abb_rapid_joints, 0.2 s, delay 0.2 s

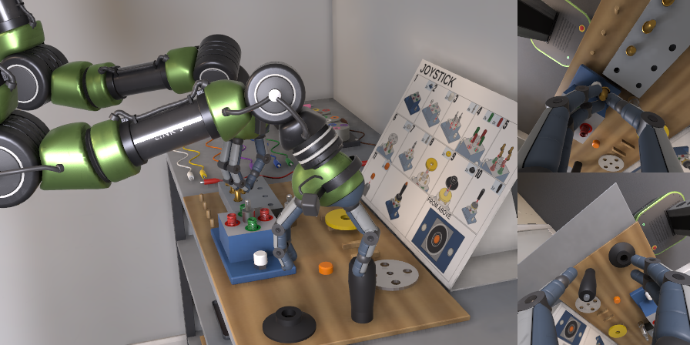R joints 12 4 103 -11 -72 -162, 523 -329 141, -6 3 -100, -87 49 7, 76, tips 0 -47 146, 12 46 147, -12 46 147. L joints -27 7 94 -29 -82 -126, 499 54 105, -11 -2 -99, 88 47 -10, 2, tips 0 11 144, 12 -11 147, -12 -5 145. Torso joints 776. Base. Camera 272 -1111 601, 20 91 -37, 97 -23 -6
T_ROB_R: MoveAbsJ [11.5,3.7,103.1,-11.2,-72.4,-161.8], vmax, fine, tool0;
T_ROB_R: g_MoveTo 76.5;
T_ROB_R: Set_thumb [0.0,-47.3,145.6];
T_ROB_R: Set_index [11.5,46.2,146.7];
T_ROB_R: Set_middle [-11.5,46.3,146.5];
T_ROB_L: MoveAbsJ [-27.3,6.9,93.5,-28.9,-81.9,-125.9], vmax, fine, tool0;
T_ROB_L: g_MoveTo 2.1;
T_ROB_L: Set_thumb [0.0,11.3,144.5];
T_ROB_L: Set_index [11.5,-10.9,146.8];
T_ROB_L: Set_middle [-11.5,-4.9,145.0];
Set_torso [776.3];
Set_base [0.0,0.0,0.0];

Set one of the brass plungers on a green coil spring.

T_ROB_R: g_MoveTo 76.9;
T_ROB_R: Set_thumb [0.0,-47.6,145.4];
T_ROB_R: Set_index [11.5,46.6,146.5];
T_ROB_R: Set_middle [-11.5,46.4,146.5];
T_ROB_L: MoveAbsJ [-37.1,13.9,92.2,-31.4,-91.6,-120.5], vmax, fine, tool0;
T_ROB_L: g_MoveTo 0.0;
T_ROB_L: Set_thumb [0.0,7.2,142.7];
T_ROB_L: Set_index [11.5,-6.1,145.1];
T_ROB_L: Set_middle [-11.5,-4.5,144.8];
Set_base [0.2,0.0,0.0];
